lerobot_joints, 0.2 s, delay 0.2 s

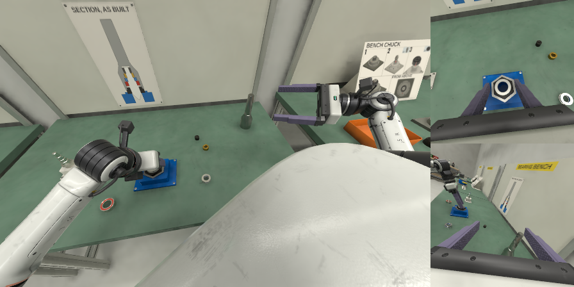R joints -38 36 73 103 -55 77 -79, 325 -522 1027, 87 46 -17, 49 -83 27, 128. L joints 55 9 -64 101 -147 88 42, 507 -72 868, 47 -28 -84, -51 -86 0, 70. Torso joints 330. Base. Camera 131 -52 1298, 52 -45 -73, -65 -76 0
{"right_j1.pos": -38.2, "right_j2.pos": 36.3, "right_j3.pos": 73.4, "right_j4.pos": 102.8, "right_j5.pos": -54.9, "right_j6.pos": 77.0, "right_j7.pos": -78.6, "right_grip.pos": 100, "left_j1.pos": 54.6, "left_j2.pos": 8.9, "left_j3.pos": -64.3, "left_j4.pos": 101.1, "left_j5.pos": -146.8, "left_j6.pos": 88.0, "left_j7.pos": 42.3, "left_grip.pos": 54, "t1.pos": 329.6, "forward.pos": 0.0, "left.pos": 0.0, "turn_left.pos": 0.0}

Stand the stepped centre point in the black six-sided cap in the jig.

{"right_j1.pos": -38.2, "right_j2.pos": 36.3, "right_j3.pos": 73.4, "right_j4.pos": 102.9, "right_j5.pos": -54.9, "right_j6.pos": 77.0, "right_j7.pos": -78.6, "right_grip.pos": 100, "left_j1.pos": 58.0, "left_j2.pos": 11.6, "left_j3.pos": -59.8, "left_j4.pos": 99.5, "left_j5.pos": -143.9, "left_j6.pos": 90.4, "left_j7.pos": 42.0, "left_grip.pos": 54, "t1.pos": 329.6, "forward.pos": 0.0, "left.pos": 0.0, "turn_left.pos": 0.0}
